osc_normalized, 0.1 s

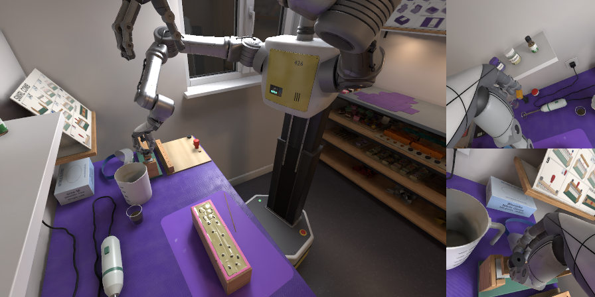R 650 -328 147, 0 1 -100, 68 -73 -1, 19, tips 16 33 134, 26 70 135, 6 66 134, -11 44 65. L 675 -6 606, 0 0 -100, -100 0 0, 104, tips 9 10 133, 25 -112 135, 6 -113 135, -11 -113 131. Base. Camera 893 461 687, -54 -61 -58, -74 67 -1

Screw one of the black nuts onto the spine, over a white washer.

[0.002, 0.004, -0.001, 0.002, -0.003, -0.331, 0.93, 0.000, 0.000, 0.000, 0.000, 0.000, 0.000, 0.001, 0.006, 0.000, 0.000, 0.001, -0.006, 0.003, 0.002, -0.001, 0.000, 0.000, 0.000, -1.00, 0.000, 0.000, 0.000, 0.000, 0.000, 0.000, 0.000, 0.000, 0.000, 0.000, 0.000, 0.000, 0.000, 0.000, 0.000]
